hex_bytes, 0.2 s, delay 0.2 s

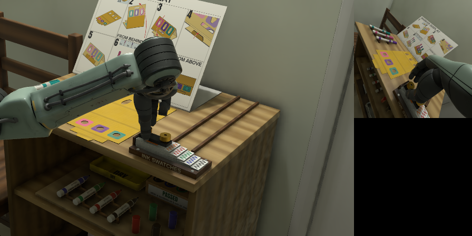R -26 474 949, 1 98 18, 1 -18 98, 32, tips 19 30 149, 31 82 150, 8 82 150, -14 48 80. Camera 537, 4 43 90, 100 -9 0

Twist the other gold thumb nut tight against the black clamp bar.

8008017F6800800800C137FE8328008017D27FC8007D8801800800800
